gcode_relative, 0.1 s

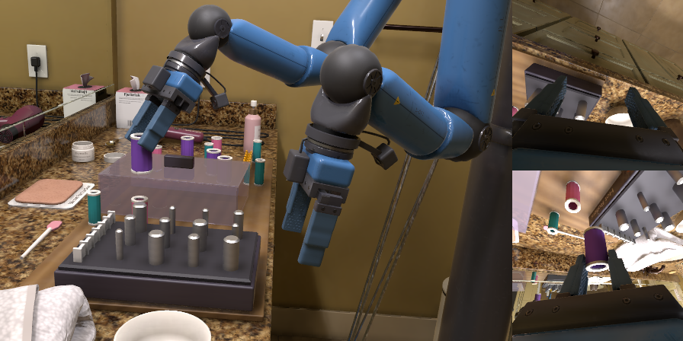R 578 234 192, 43 40 -81, -69 72 0, 34. L 314 409 114, 19 4 -98, -20 98 0, 94. Base. Camera 356 1045 399, 4 -96 -29, -100 -6 6

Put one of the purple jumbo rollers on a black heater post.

T1 G91 G1 X-4.0 Y21.6 Z-2.2 A-0.2 B0.0 C1.3 S27.5
